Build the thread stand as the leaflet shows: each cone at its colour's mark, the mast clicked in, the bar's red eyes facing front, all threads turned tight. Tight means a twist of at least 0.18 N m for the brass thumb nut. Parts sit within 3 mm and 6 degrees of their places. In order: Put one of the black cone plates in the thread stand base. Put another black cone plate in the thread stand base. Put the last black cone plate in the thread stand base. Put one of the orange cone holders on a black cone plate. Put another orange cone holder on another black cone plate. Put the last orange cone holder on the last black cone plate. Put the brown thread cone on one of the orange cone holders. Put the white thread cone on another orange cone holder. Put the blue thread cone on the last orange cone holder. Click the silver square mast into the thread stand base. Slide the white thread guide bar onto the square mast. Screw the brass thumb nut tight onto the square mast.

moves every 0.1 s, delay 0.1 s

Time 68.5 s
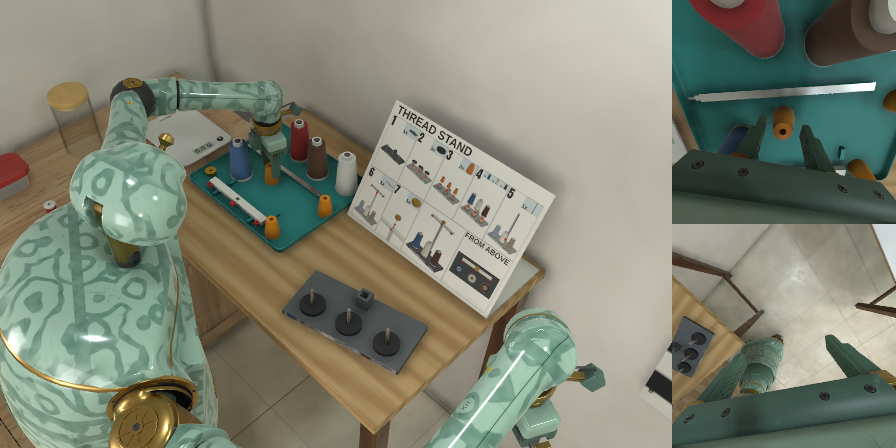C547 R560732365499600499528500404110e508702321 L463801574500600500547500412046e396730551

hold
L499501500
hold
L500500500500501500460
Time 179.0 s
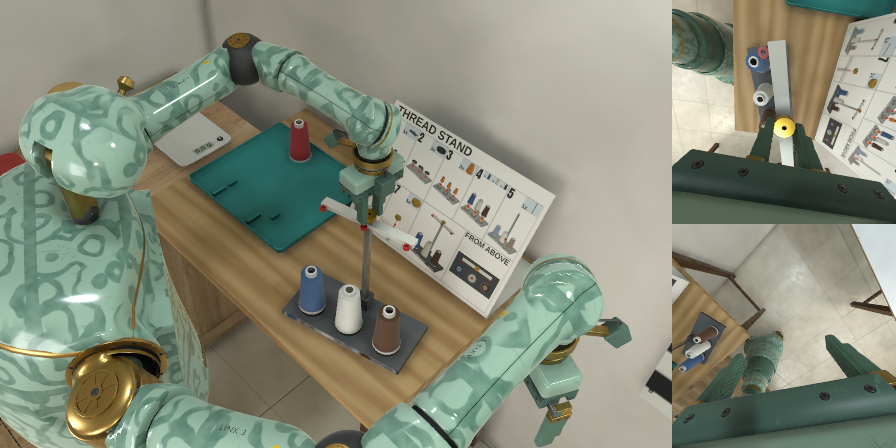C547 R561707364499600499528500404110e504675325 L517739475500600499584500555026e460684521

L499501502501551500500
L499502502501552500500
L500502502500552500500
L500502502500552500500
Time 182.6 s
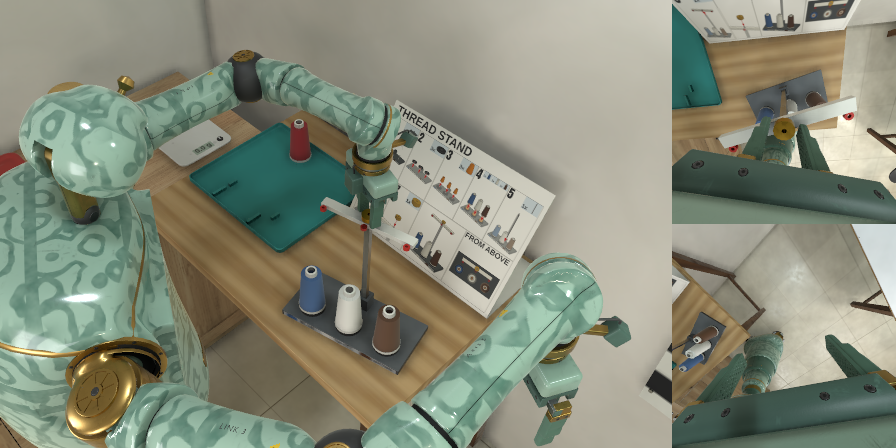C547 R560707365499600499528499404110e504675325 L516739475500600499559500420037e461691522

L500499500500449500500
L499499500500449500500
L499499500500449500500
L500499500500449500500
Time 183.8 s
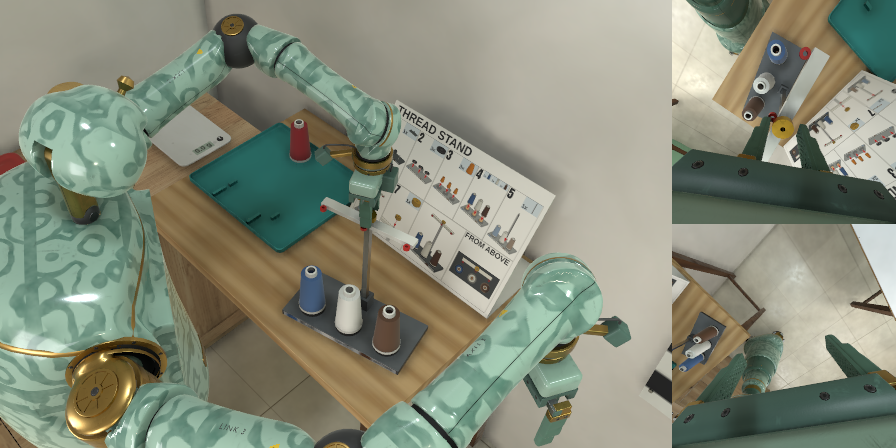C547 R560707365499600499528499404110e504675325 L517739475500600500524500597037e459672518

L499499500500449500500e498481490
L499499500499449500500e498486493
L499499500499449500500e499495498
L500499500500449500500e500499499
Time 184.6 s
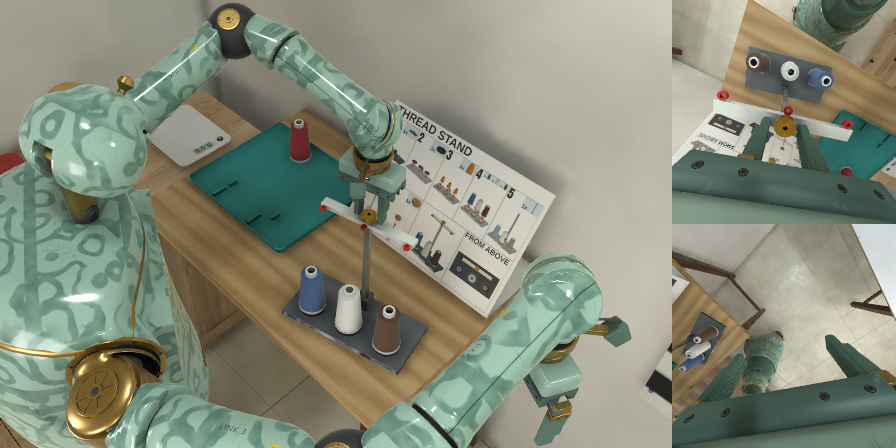C547 R560707365499600499528499404110e504675325 L517739475500600500416500554037e459665515

hold
L499500500500501499493
hold
L499499500500500500500
L500499500500500500493
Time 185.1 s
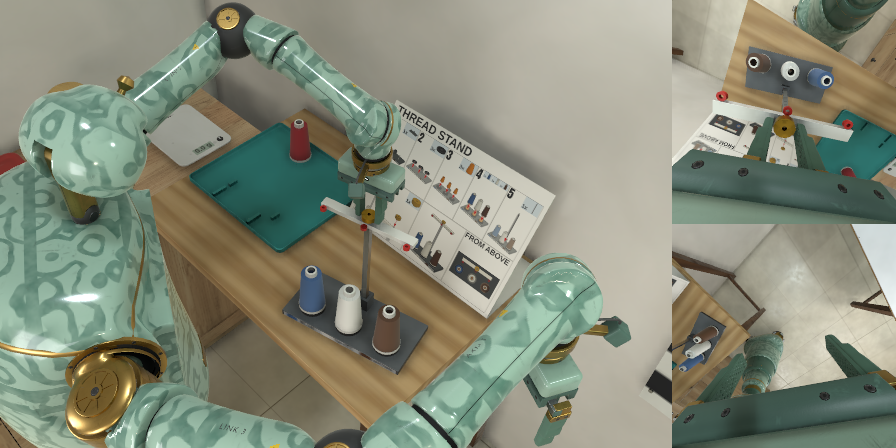C547 R560707365499600499528500404110e504675325 L516739476500600500416500554030e458665515

L500499500500500500500
L500499500500500500493
hold
hold
L500500500500512500504
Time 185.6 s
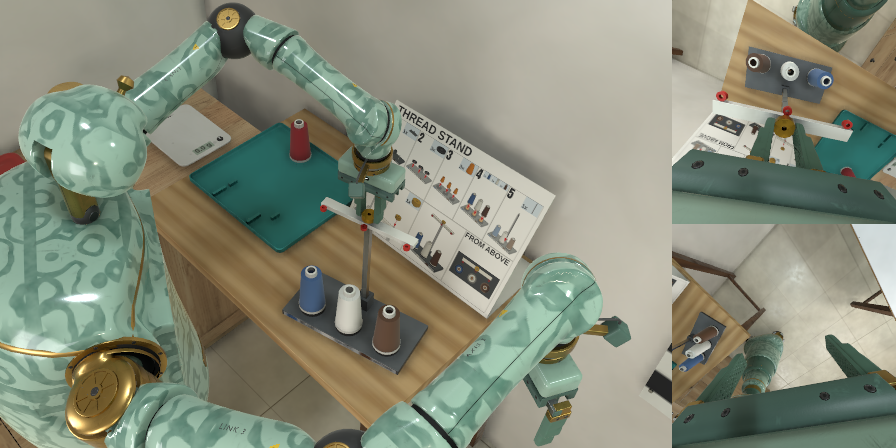C547 R560707365499600499528499404110e504675325 L516739476500600500416500554026e458665515

L500500500500532500500
L499500500500546500500
L499500500500551500500
L499500500500551500500
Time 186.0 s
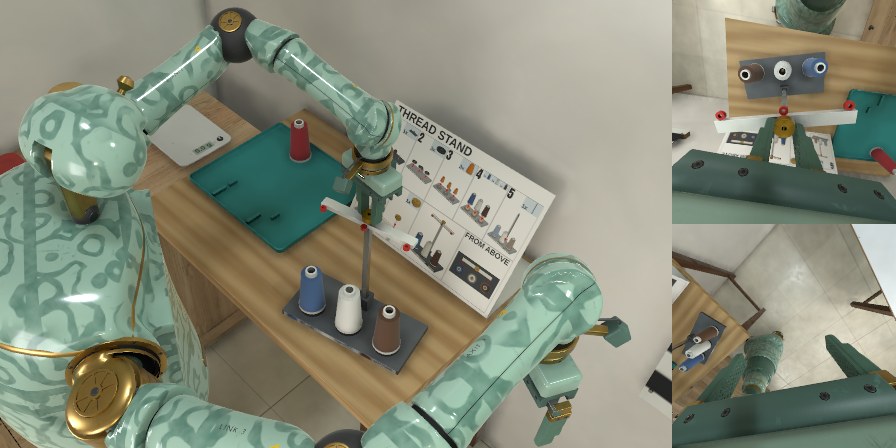C547 R561707365499600499528500404110e504675325 L517739475500600499454501589026e459671518

L499500500501551500500
L499500500501551500500
L499501501501552500500
L499501501501552500500
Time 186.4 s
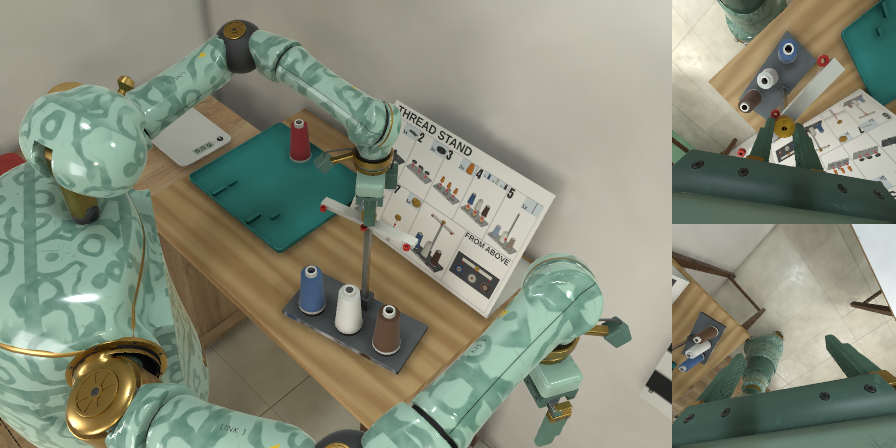C547 R561707364499600499528500404110e504675325 L517739475500600499530501595026e460679521

L499501501501551500500
L499501502501551500500
L499501502500551500500
L499501502501551500500
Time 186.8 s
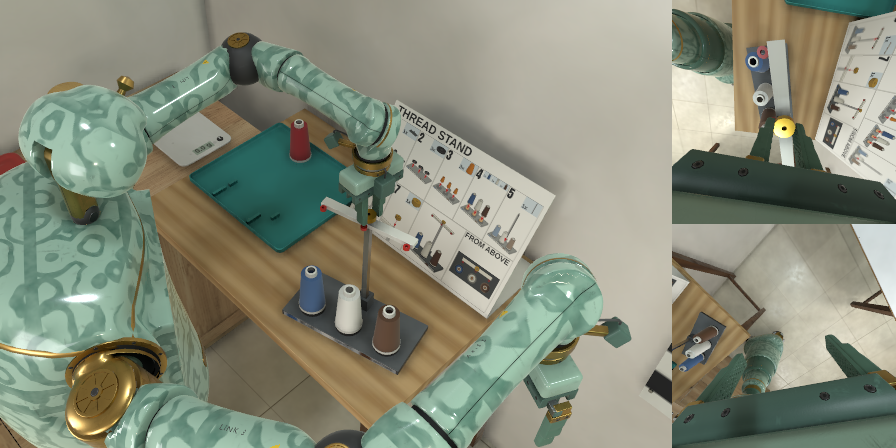C547 R560707364499600499528500404110e504675325 L517739475500600499584500554026e460684521

L499501502501551500500
L499501502501551500500
L500501502501551500500
L500502502501551500500
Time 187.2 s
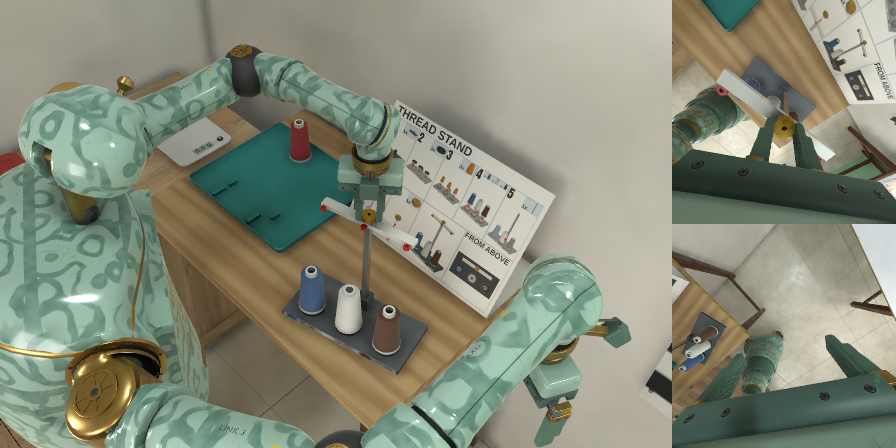C547 R560707364499600499528500404110e504675325 L516739475500600499595500470026e461693522

L500502502500552500500
L500502502500551500500
L500502501500551500500
L501502501500552500500
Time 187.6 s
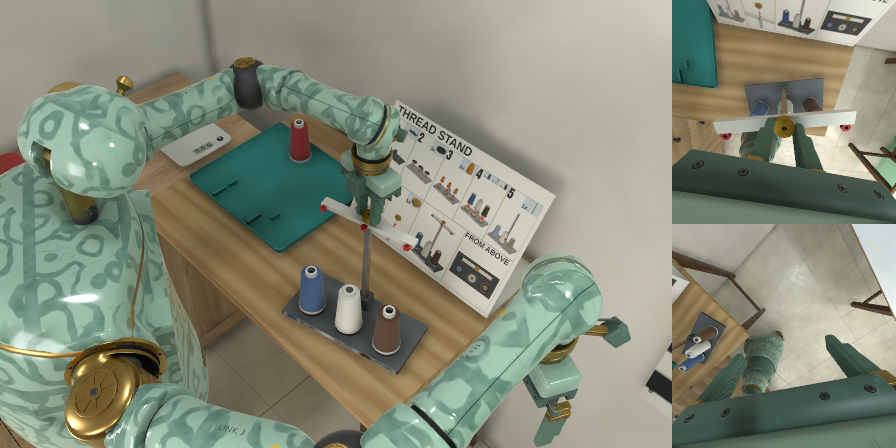C547 R560707364499600499528500404110e504675325 L516739475500600499546499411026e462699521

L501502501500552500500
L500502500500552499500e502521495
L501502500500551499500e501517496
L501502500500552500500e501508497
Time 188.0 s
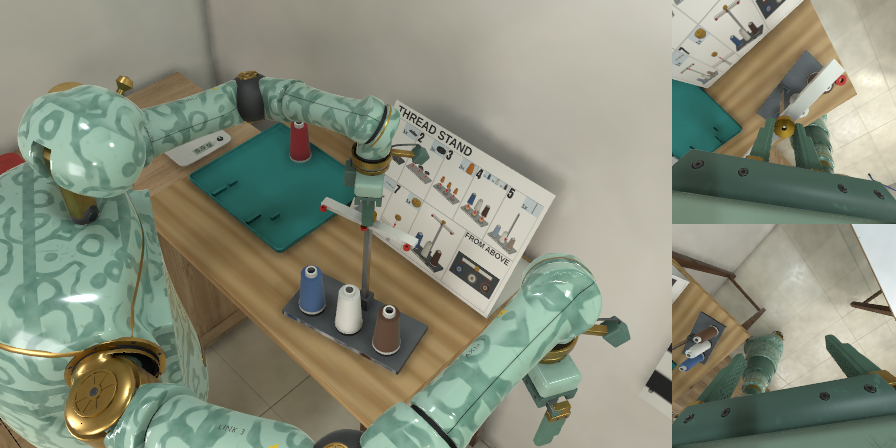C547 R560707365499600499528500404110e504675325 L516739476500600499479499402026e463705520

L500502499500552500500e501504498
L500502499500551500500e501503499
L500502499500551500500
L500502499500540500500
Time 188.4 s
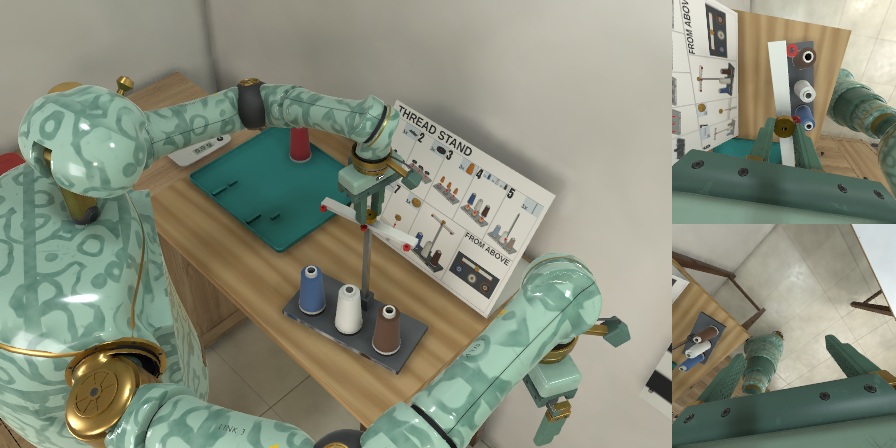C547 R560707365499600499528500404110e504675325 L516739476500600499411500454026e463708519

L500502498500520500500
hold
hold
L499502498500499500511
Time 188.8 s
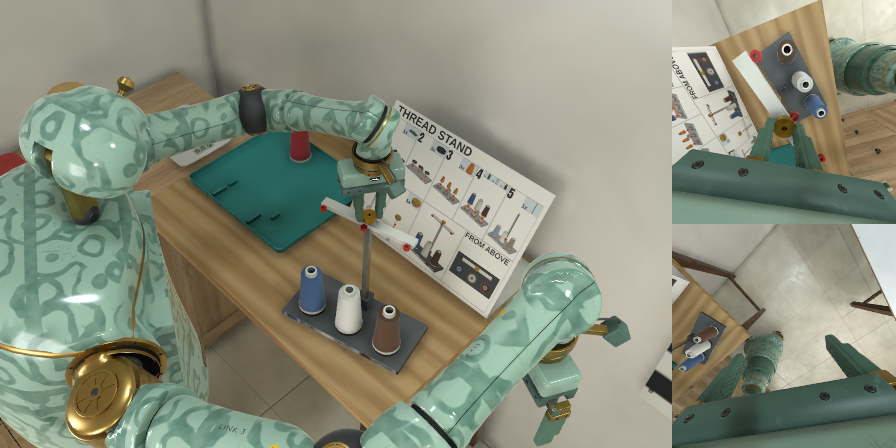C547 R560707365499600499528499404110e504675325 L517739476500600500402500479026e463709518

hold
L499501499500496500500
L499499500500478500500
L499499500500459500500
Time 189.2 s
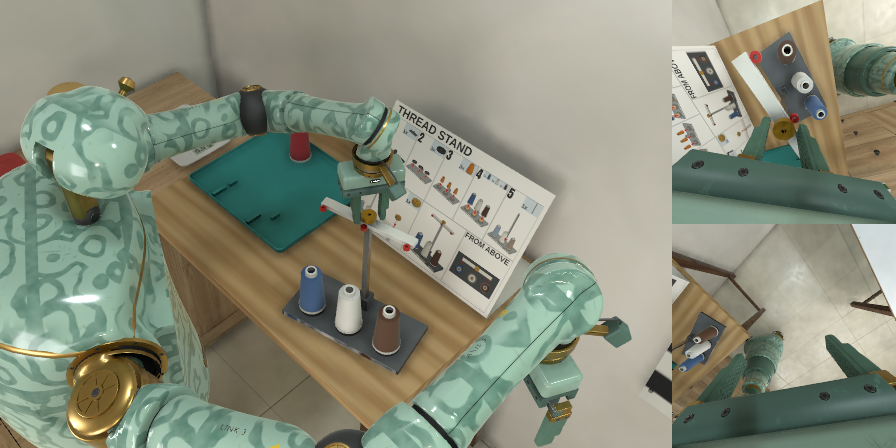C547 R561707365499600499528500404110e504675325 L517740475500600500403500477037e463710518

L500499500500451500500
L500499500500449500500
L500499500500448499500
L500499500500449499500
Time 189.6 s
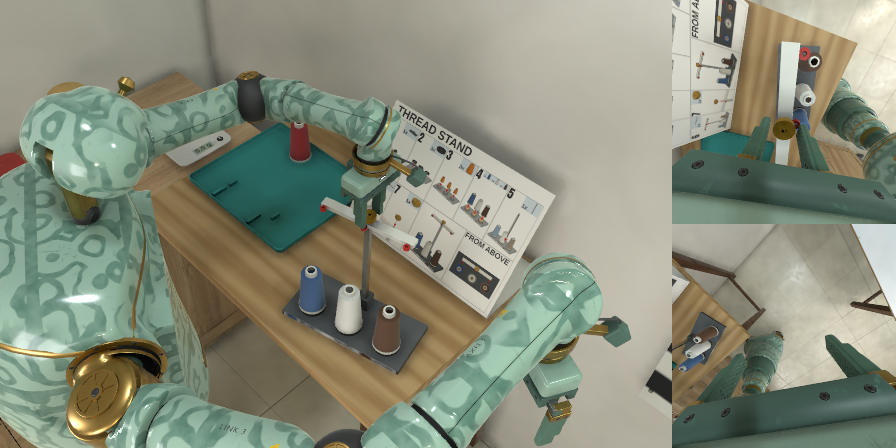C547 R560707365499600499528499404110e504675325 L517740476500600500449500414037e462701521

L499499500500449500500
L499499500500448500500
L500499500500449500500
L500499500500449499500
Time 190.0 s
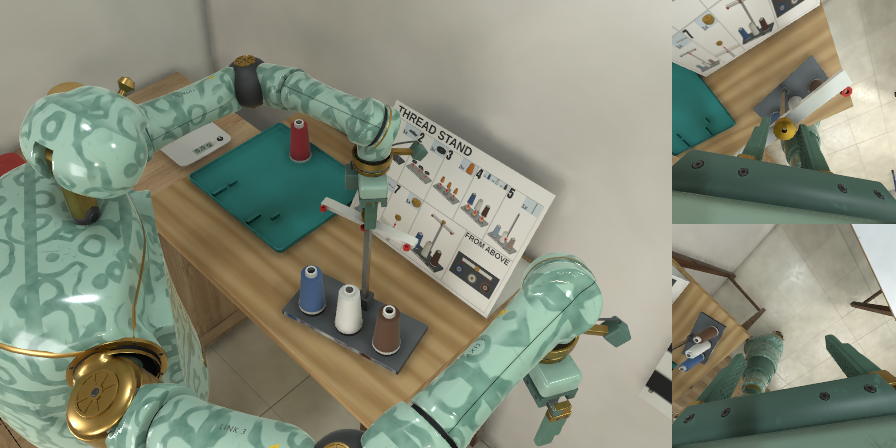C547 R560707365499600499528499404110e504675325 L516740475500600500524500403037e462693522

L500499500500448499500
L499499500499449500500
L499499500499449500500
L500499500500448500500
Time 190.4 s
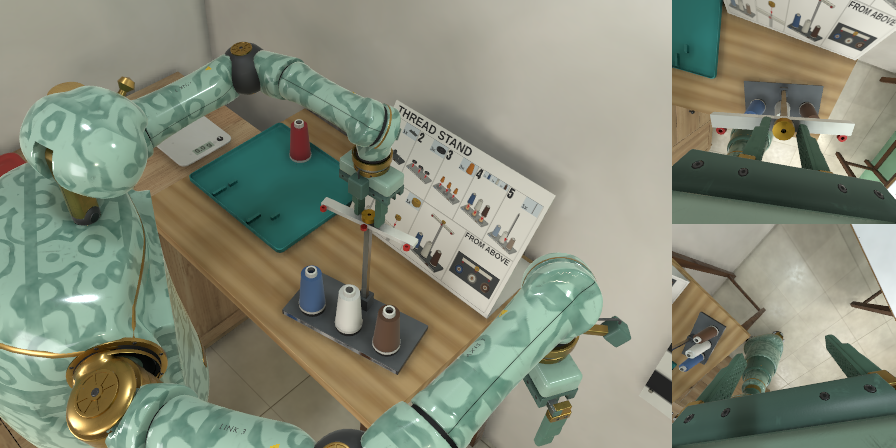C547 R560707365499600499528499404110e504675325 L517740475500600499586500449037e460686522

L500499500500449500500
L499499500500449500500
L499499500500449500500
L500499500499448500500
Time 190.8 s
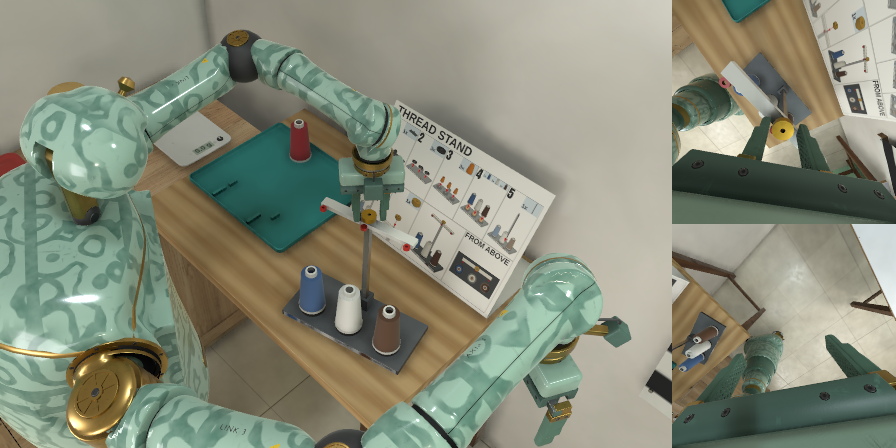C547 R560707365499600499528499404110e504675325 L517740475500600500597500524037e460679521

L500499500499449500500
L499499500500449500500
L499499500500449500500
L499499500500449500500
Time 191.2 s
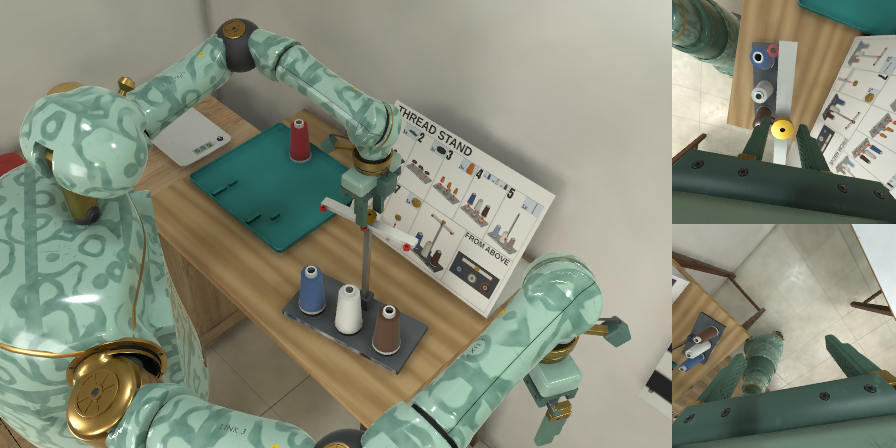C547 R560707365499600499528499404110e504675325 L517740475500600500552500586037e459673518

L500499500500449500500
L500499500499449499500
L500499500499448499500
L499499500499449500500e499492496
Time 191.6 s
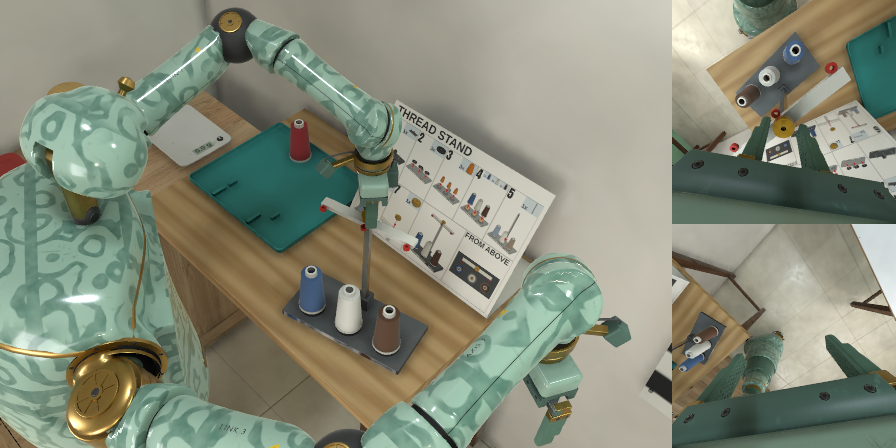C547 R560707365499600499528499404110e504675325 L517740476500600500476501597037e458666515

L499499500500449500500e500498499
L500500500500453500500e501503501
L500500500500470500500
hold
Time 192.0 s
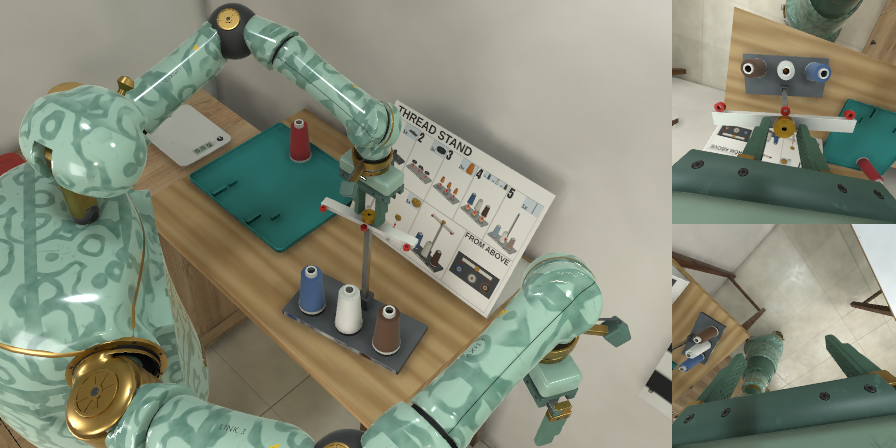C547 R560707365499600499528499404110e504675325 L517740475500600500418500557037e459666515

hold
hold
L499499500500500500493
hold
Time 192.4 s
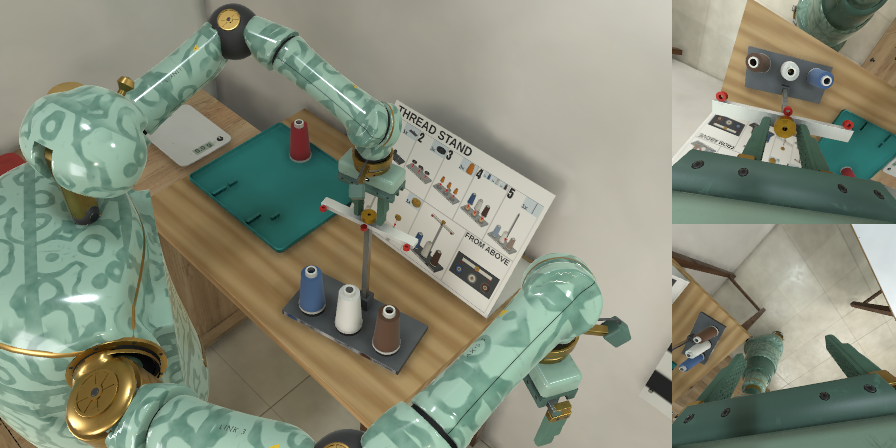C547 R560707365499600499528500404110e504675325 L517739475500600500416500554036e459665515

hold
L499500500500500500493
hold
L500500500500500500493
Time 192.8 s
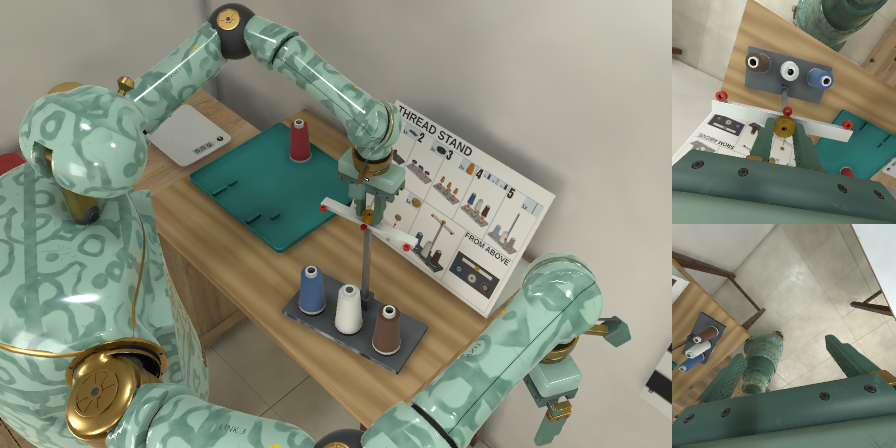C547 R560707365499600499528499404110e504675325 L516739476500600500416500554026e458665515

hold
hold
L500500500500512500504
L500500500500533500500
L499500500500547500500
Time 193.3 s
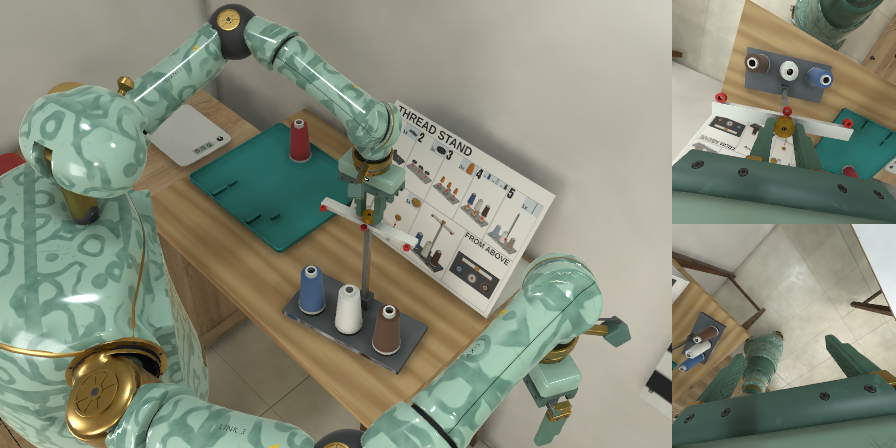C547 R560707365499600499528500404110e504675325 L517739476500600500425500566026e459668516

L499500500500552500500
L499500500500553500500
L499501500500553500500
L499501500500552500500
